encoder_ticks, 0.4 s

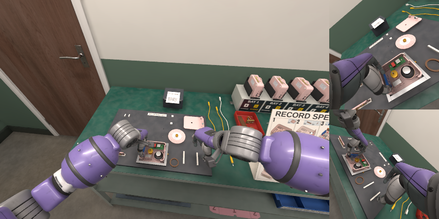R joints 60 53 -77 125 29 -61 52, 388 -103 135, 1 0 -100, 89 45 0, 26, tips 15 18 125, 15 75 125, 6 44 74, -10 40 66. L joints 29 29 -39 105 17 -77 40, 424 127 49, -16 -1 -99, -99 5 16, 25, tips 15 -19 124, 15 -74 125, 7 -45 63, -10 -43 56. Torso joints 523. Base. Head 5 45. Camera 104 7 622, 71 6 -70, 8 -100 0
2727,2650,1167,3471,2379,1353,2637,26,15,18,125,15,75,125,6,44,74,-10,40,66,2380,2382,1599,3240,2242,1176,2504,25,15,-19,124,15,-74,125,7,-45,63,-10,-43,56,523,0,0,2048,2100,2557

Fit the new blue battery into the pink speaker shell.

2727,2650,1167,3472,2379,1353,2638,27,15,18,125,15,75,125,6,44,73,-10,40,65,2382,2389,1606,3277,2250,1143,2509,29,15,-16,124,15,-76,125,7,-44,69,-10,-42,61,523,0,0,2048,2100,2557
